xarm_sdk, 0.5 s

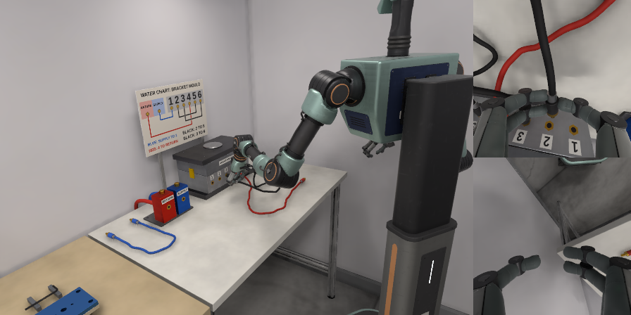R 384 -258 144, 37 -3 -93, 1 100 -3, 30, tips 0 -24 129, 12 23 130, -12 23 131. L 557 399 73, 37 9 -92, -53 84 -12, 11, tips 0 15 129, 12 -12 130, -12 -14 130. Base. Camera -749 845 689, 89 -32 -34, -36 -93 -6
right.set_servo_cartesian([383.7, -257.8, 143.5, -178.1, 21.7, -179.6])
right.set_gripper_position(203)
right.move_thumb(0.0, -24.4, 129.2)
right.move_index(11.5, 22.9, 130.5)
right.move_middle(-11.5, 22.9, 130.8)
left.set_servo_cartesian([556.7, 398.5, 73.2, -172.3, 21.1, -145.2])
left.set_gripper_position(76)
left.move_thumb(0.0, 15.4, 129.3)
left.move_index(11.5, -12.3, 130.2)
left.move_middle(-11.5, -13.8, 130.4)
base.move(0.0, 0.0, 0.0)

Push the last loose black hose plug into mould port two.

right.set_servo_cartesian([383.9, -257.6, 143.5, -178.1, 21.7, -179.6])
right.set_gripper_position(205)
right.move_thumb(0.0, -24.3, 129.2)
right.move_index(11.5, 23.0, 130.2)
right.move_middle(-11.5, 23.3, 131.2)
left.set_servo_cartesian([590.4, 412.4, 63.2, -173.3, 21.5, -149.1])
left.set_gripper_position(0)
left.move_thumb(0.0, 1.7, 120.9)
left.move_index(11.5, -1.6, 124.6)
left.move_middle(-11.5, -2.5, 124.2)
